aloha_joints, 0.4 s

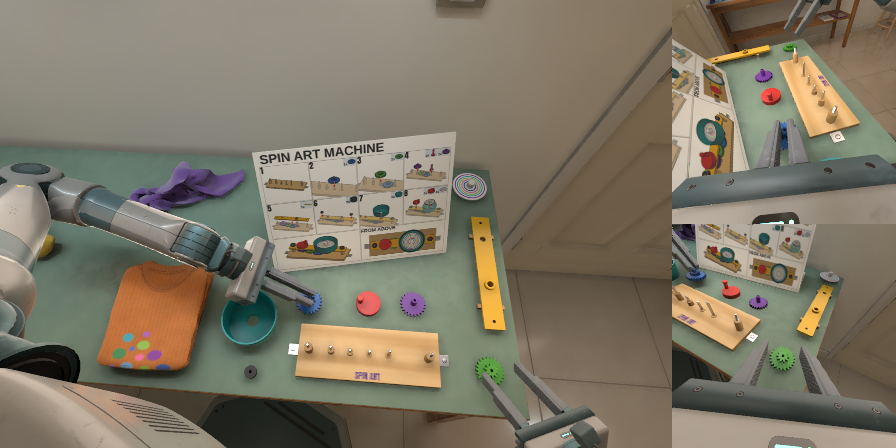R joints -12 32 25 123 -103 80 -42, 472 -352 64, 53 59 -61, 74 -67 0, 58. L joints 46 57 -83 136 -139 36 14, 412 62 55, 24 -74 -62, -95 -31 0, 12. Torso joints 632. Base. Camera 217 -143 832, 43 27 -86, 52 -86 -2
[0.803, 0.986, -1.450, 2.382, -2.421, 0.626, 0.236, 0.09, -0.206, 0.567, 0.432, 2.147, -1.803, 1.401, -0.730, 0.46, 0.632, 0.000, 0.000, 0.000]

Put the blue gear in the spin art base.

[0.952, 0.798, -1.424, 2.448, -2.308, 0.825, 0.297, 0.00, -0.207, 0.568, 0.433, 2.148, -1.803, 1.402, -0.728, 0.46, 0.632, 0.000, 0.000, 0.000]
